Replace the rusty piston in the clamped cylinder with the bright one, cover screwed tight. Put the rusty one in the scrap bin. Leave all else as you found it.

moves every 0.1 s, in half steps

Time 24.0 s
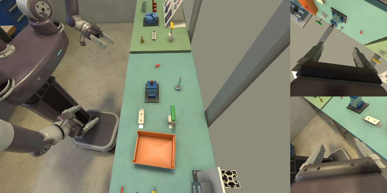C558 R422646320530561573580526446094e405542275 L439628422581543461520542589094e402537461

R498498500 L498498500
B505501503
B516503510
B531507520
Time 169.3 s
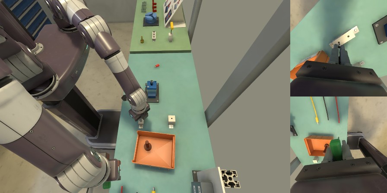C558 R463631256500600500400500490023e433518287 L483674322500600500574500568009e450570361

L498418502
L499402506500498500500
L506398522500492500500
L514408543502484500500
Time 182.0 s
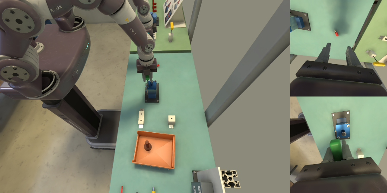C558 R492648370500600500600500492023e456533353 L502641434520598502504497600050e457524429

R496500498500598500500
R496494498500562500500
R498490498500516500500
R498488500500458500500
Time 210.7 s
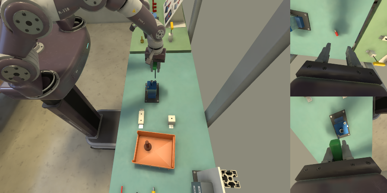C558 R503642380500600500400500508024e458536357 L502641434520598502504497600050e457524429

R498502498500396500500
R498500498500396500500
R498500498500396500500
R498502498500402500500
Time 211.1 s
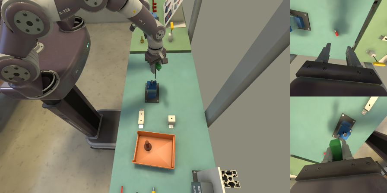C558 R503642380500600500424500436024e458537357 L502641434520598502504497600050e457524429

R498500498500434500500
R498498498500470500500
hold
hold
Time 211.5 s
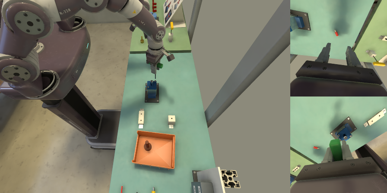C558 R503643380500600499447499415024e458537357 L502641434520598502504497600050e457524429

R496498496502500500500
hold
R498498498500500500500
hold
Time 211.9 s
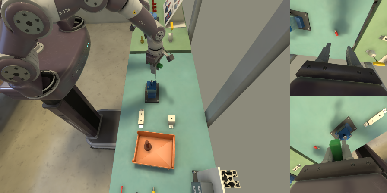C558 R503643380500600500447500415024e458537357 L502641434520598502504497600050e457524429

hold
hold
hold
R498502498500484500500
R498506498500470500500
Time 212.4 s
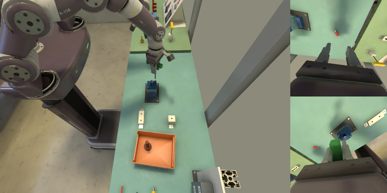C558 R503643380500600500451500413024e458537357 L502641434520598502504497600050e457524429

R498506498500466500500
R498506498500466500500
R498508498502466500500
R498508498502466500500
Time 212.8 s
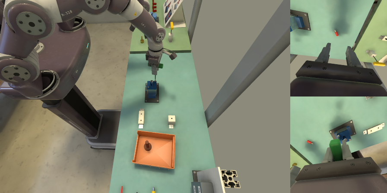C558 R503645380499600500475500403024e459539357 L502641434520598502504497600050e457524429

R498506498500466498500
R498506498500468498500
R498508500500480500500
R498510498
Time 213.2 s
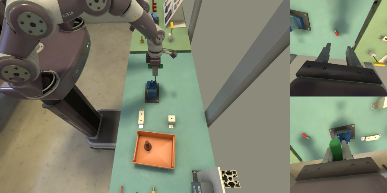C558 R503647380500600500495500400024e459540358 L502641434520598502504497600050e457524429

R498508498
R498506498
hold
hold
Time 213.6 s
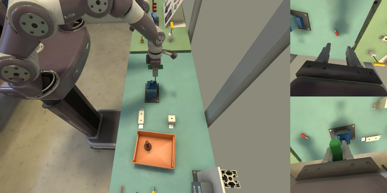C558 R503648380500600500496500400024e459541358 L502641434520598502504497600050e457524429

R498502498500544500500
R498502498500588498500
R498502498500604498500
R498502498500606500500
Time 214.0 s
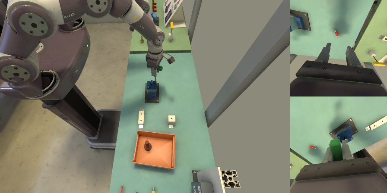C558 R503648380500600500448500414023e459541358 L502641434520598502504497600050e457524429

R500502498502608500500
R498502498500608500500
R498502498500606498500
R498502498500608498500
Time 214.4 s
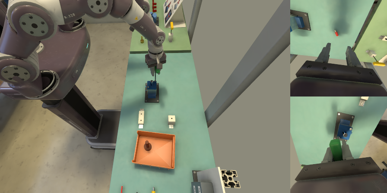C558 R503648380500600500403500476023e459541358 L502641434520598502504497600050e457524429

R500502498500608500500
R500502498500606500500
R498502498500608500500
R498502498500608498500
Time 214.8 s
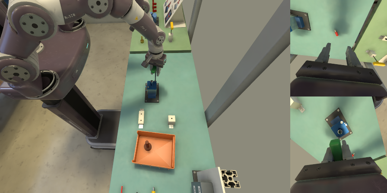C558 R503648380500600499415500552023e460542358 L502641434520598502504497600050e457524429

R498502498502606498500
R498502498502606498500
R498502498502608500500
R498502498500608500500
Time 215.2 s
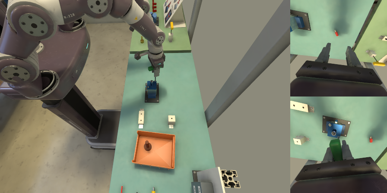C558 R503648380500600500477500597023e459542358 L502641434520598502504497600050e457524429

R498502498500608500500
R498502498500608500500
R498502496502608498500
R498502498502606498500
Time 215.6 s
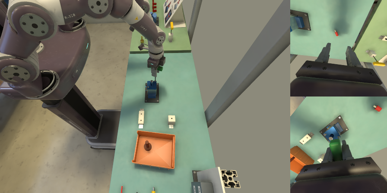C558 R503648380500600500553500585023e459542358 L502641434520598502504497600050e457524429

R498502498500606500500
R498502498500608500500
R496502498500608498500
R496502498500608498500
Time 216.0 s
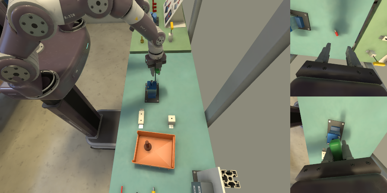C558 R503648380500600500597500522023e459542358 L502641434520598502504497600050e457524429

R496502498500608498500
R498500498502600500500
R498494498502564500500
R498490498500516500500
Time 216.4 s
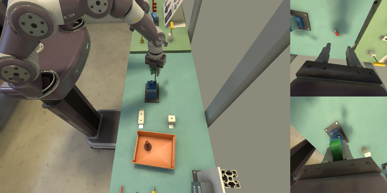C558 R503648380500600500591501458023e459541357 L502641434520598502504497600050e457524429

R498488498500458498500
R498494498500414498500
R498498498500394500500
R498498498500390502500
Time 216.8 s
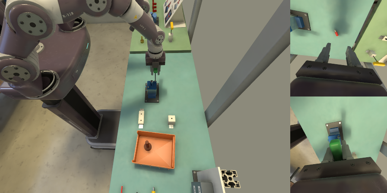C558 R503647380500600500600500498023e459540357 L502641434520598502504497600050e457524429

R498498498500390502500
R498498498500392500500
R498498498500390500500
R498498498500390500500
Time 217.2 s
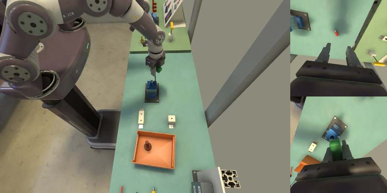C558 R503647380500600500562500578023e459540357 L502641434520598502504497600050e457524429

R498498498500390500500
R498498498500390502500
R498498498500390502500
R498498498500390500500
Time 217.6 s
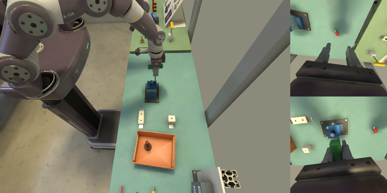C558 R503647380500600500485500599023e459541357 L502641434520598502504497600050e457524429

R498498498500390500500
R498498500500390500500
R498498500500390500500
R498498498500390500500
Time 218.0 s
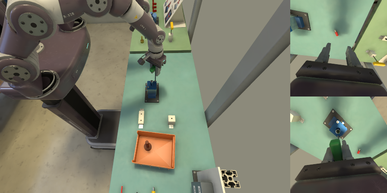C558 R503647380500600500417500556023e459541358 L502641434520598502504497600050e457524429

R496498498500390500500
R496498498500390500500
R498498498500390500500
R498498498500390500500
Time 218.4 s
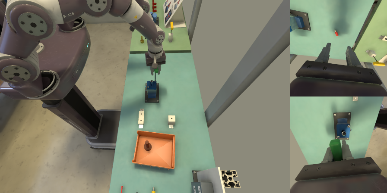C558 R503647380500600499402500478023e459541358 L502641434520598502504497600050e457524429

R498498498500390500500
R498498498500390500500
R498496498500390502500
R496496498500390502500
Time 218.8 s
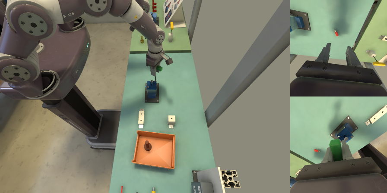C558 R503647380500600499441500419023e459541358 L502641434520598502504497600050e457524429

R496498496502390500500
R498500496502398500500
R498504498500436500500
R498508498500476500500
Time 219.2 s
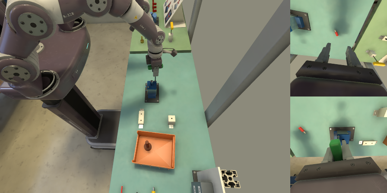C558 R503648380500600500515500401023e459541358 L502641434520598502504497600050e457524429

R498506498
R498502498
hold
hold
R498502498500546500500
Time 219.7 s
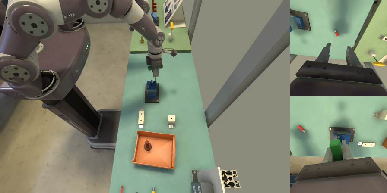C558 R503649380500600500517500401023e459541358 L502641434520598502504497600050e457524429

R498502498500592500500
R498502498500610498500
R498502498500612498500
R498502498500612500500
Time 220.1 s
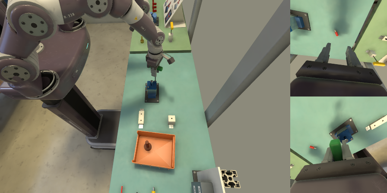C558 R503649380500600500447500415023e459541358 L502641434520598502504497600050e457524429

R498502498500612500500
R498502498500612500500
R498502498500612500500
R498502498500612500500
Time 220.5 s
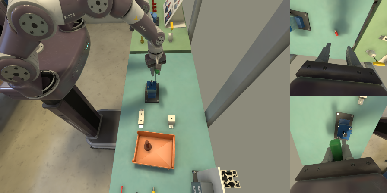C558 R503649380500600500402500481023e459542358 L502641434520598502504497600050e457524429

R498502498500612500500
R498502498500612500500
R498502498500612500500
R498502496500612500500
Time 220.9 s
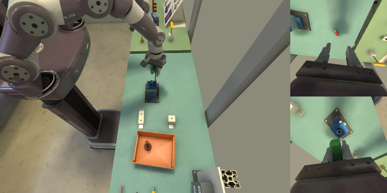C558 R503649380500600500419500559023e459542358 L502641434520598502504497600050e457524429

R498502496500612500500
R498502496500612500500
R496502496500612500500
R496502498500612498500
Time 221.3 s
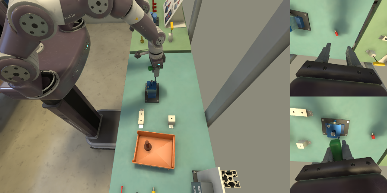C558 R503649380500600500489500599023e460542358 L502641434520598502504497600050e457524429

R496502498500612500500
R496502498500612500500
R496502496500612500500
R496502496500610500500
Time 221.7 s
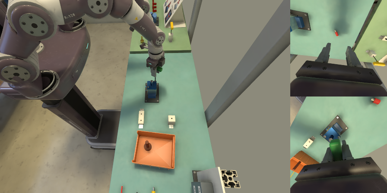C558 R503649380500600499565500576023e459542358 L502641434520598502504497600050e457524429

R496502496502612500500
R496502498500612500500
R496502498500612500500
R496502498500612500500
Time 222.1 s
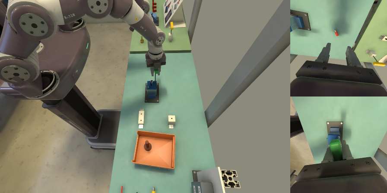C558 R503649380500600500600500505023e459542358 L502641434520598502504497600050e457524429

R496500498500606500500
R496494498500566500500
R496490498500518500500
R498488498500460500500
